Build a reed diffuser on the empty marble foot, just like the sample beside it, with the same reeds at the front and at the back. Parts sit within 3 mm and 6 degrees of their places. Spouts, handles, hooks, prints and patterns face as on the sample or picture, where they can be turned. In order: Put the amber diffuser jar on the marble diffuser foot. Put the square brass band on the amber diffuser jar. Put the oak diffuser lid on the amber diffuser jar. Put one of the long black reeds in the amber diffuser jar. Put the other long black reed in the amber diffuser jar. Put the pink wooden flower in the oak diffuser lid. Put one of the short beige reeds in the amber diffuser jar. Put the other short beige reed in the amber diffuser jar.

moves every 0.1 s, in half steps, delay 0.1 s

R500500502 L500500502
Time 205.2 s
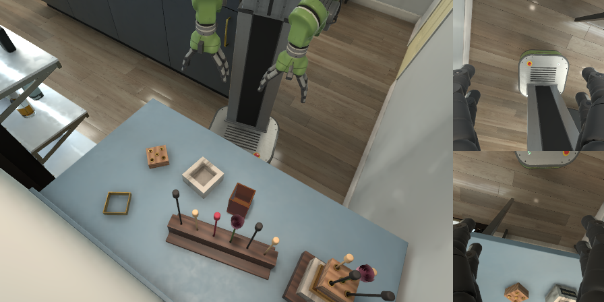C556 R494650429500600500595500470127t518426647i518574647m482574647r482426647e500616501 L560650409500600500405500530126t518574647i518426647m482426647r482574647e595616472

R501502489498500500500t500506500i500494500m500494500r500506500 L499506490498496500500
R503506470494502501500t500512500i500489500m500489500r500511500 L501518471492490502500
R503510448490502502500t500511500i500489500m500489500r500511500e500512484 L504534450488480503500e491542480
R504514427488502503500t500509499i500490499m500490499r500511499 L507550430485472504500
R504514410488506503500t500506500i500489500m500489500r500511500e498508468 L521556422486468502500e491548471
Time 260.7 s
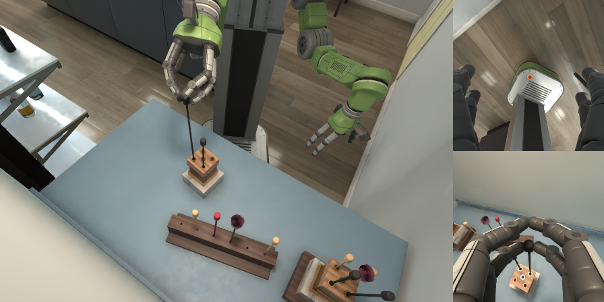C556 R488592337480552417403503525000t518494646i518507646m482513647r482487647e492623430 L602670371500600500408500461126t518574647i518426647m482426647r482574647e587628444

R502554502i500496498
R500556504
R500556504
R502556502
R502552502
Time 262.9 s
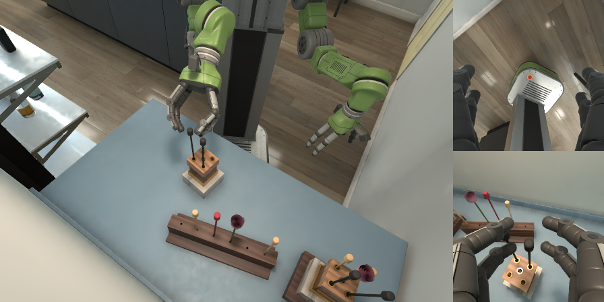C556 R489617337480552417403503525035t518475646i518525647m482524646r482476646e489636445 L602670371500600500408500461126t518574647i518426647m482426647r482574647e587628444

Rt500501500i500499500
R500498504
R504490518
R514482532500502500500
R534468510504508498500
R554458472508516498500
R566458440510520500500
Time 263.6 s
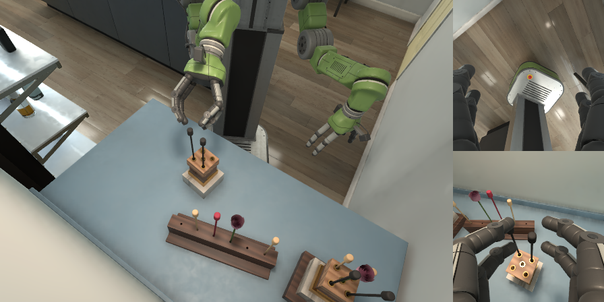C556 R492613340478553418404503528033t518476646i518524647m482524646r482476646e491635444 L602670372500600500408500461126t518574647i518426647m482426647r482574647e587628444

R570470426510522500500
R568494422504522500500
R564520424500522500500
R558542428496522502500
R554558432494520504500
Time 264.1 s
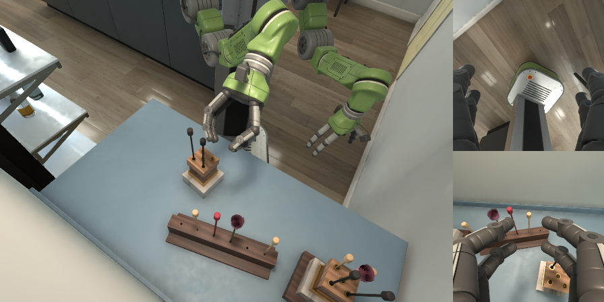C556 R511611319460558429413501549033t518476646i518524647m482524646r482476646e509620418 L602671371500600500408500461126t518574647i518426647m482426647r482574647e587628444

R550568436494518504500
R544572440492516504500
R536566448492514504500
R528558460494512504500
R520542472496508502500
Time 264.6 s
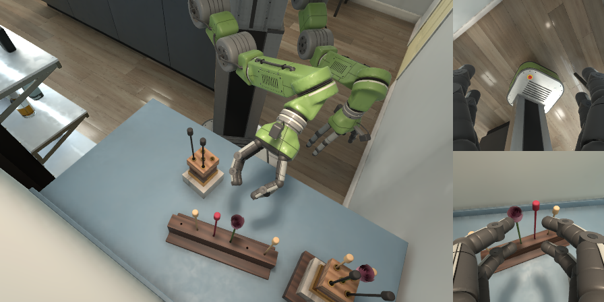C556 R523628303445552434423500564033t518476646i518524647m482524646r482476646e519614407 L602671371500600500408500461126t518574647i518426647m482426647r482574647e587628444

R512528482496504502500
R504516492498502500500
hold
hold
hold
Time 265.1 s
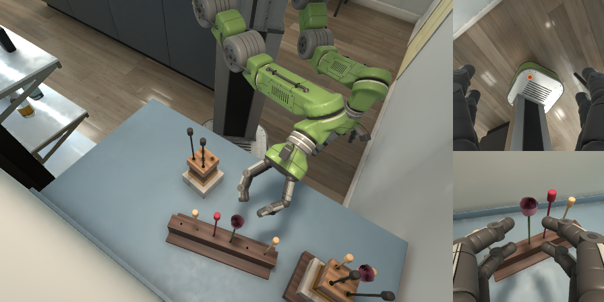C556 R526633299442550435425500566033t518476646i518524647m482524646r482476646e521612405 L602670371500600500408500461126t518574647i518426647m482426647r482574647e587628445

hold
hold
R488504492t500498500i500502500m500502500r500498500
R476510480
R472510476
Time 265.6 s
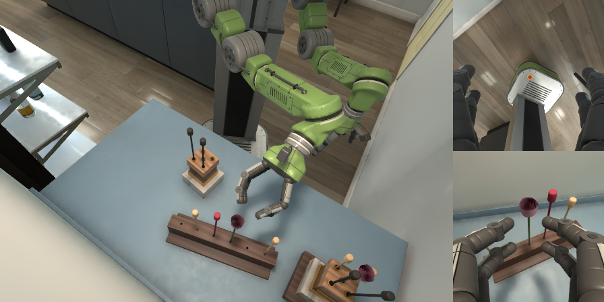C556 R524634297442550435425500566035t518475646i518525647m482525646r482475646e521612404 L602670371499600500408500461126t518574647i518426647m482426647r482574647e587628444

R476508478498498498500
R478508482
R482504486
R490502492
hold
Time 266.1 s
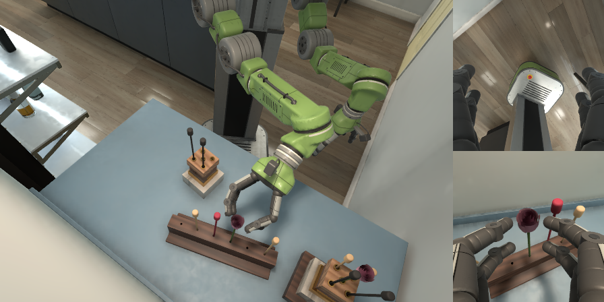C556 R519636292443550435425501566037t518474646i518526647m482526646r482474646e518611401 L602670371500600500408500461126t518574647i518426647m482426647r482574647e587628444

hold
hold
Rt500505500i500494500m500495500r500505500
R498496504t500511500i500488500m500489500r500511500
Rt500511500m500488500r500511500
Rt500503499i500494498m500494499r500505499
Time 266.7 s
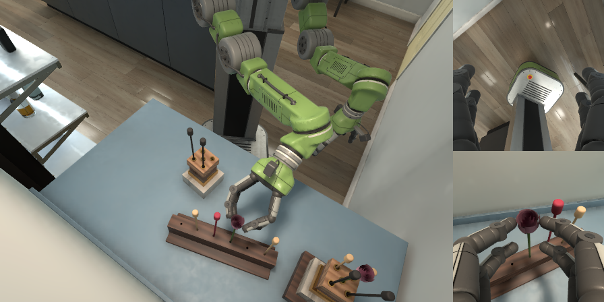C556 R519636292443550434425501566025t518480647i518520647m482520647r482480647e518610401 L602670371500600500408500461126t518574647i518426647m482426647r482574647e587628444

Rt500503498i500492496m500496498r500504498
hold
Rt500509498i500490497m500494498r500506498
Ri500491498r500505499
hold
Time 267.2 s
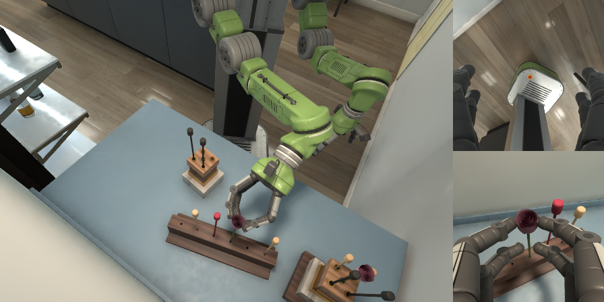C556 R519636292443550435425501566023t518480647i518519646m482512644r482487644e518610401 L602670371500600500408500461126t518574647i518426647m482426647r482574647e587628444

hold
hold
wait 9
R496498504
hold
hold
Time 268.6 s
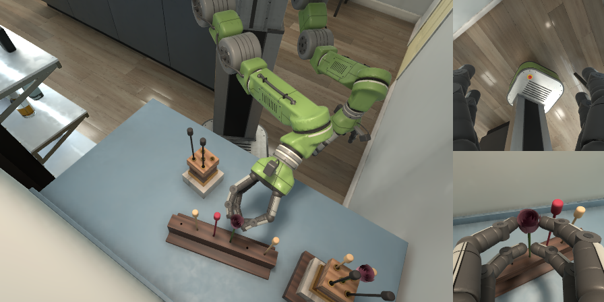C556 R519636292443550435425501566023t518481647i518520647m482510644r482490644e518611401 L602670371500600500408500461126t518574647i518426647m482426647r482574647e587628444

hold
R498476502
R498454504
R498436504500500500500
R500430508
R504426522504500498500
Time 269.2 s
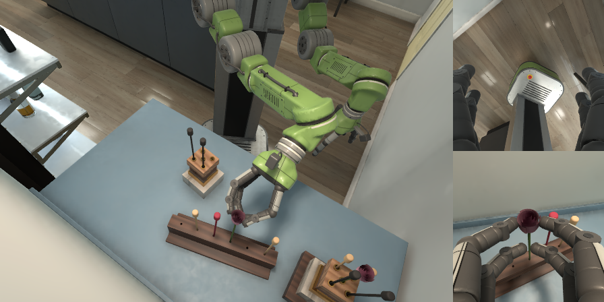C556 R519628292443550435424500566023t518482647i518520647m482510644r482490644e518609401 L602670371500600500408500461126t518574647i518426647m482426647r482574647e587628444

R506432544508502494500
R510440568512502490500
R516450588514502488500
R514454598516502486500
R508456600516502486500
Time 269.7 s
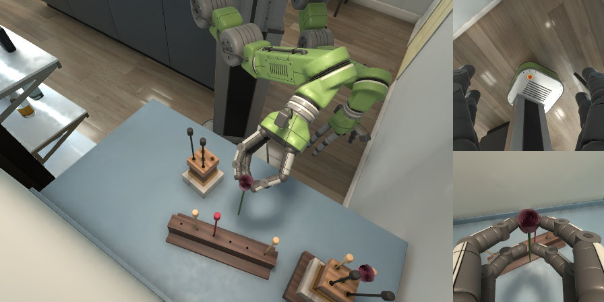C556 R522610308448560440425501566023t518482647i518520647m482510644r482490644e519606407 L602670371499600500408500461126t518574647i518426647m482426647r482574647e587628444

R496460600514502490500
R480466598512502494500
R460474594506500498500
R440480586500498502500
R420486566492494510500
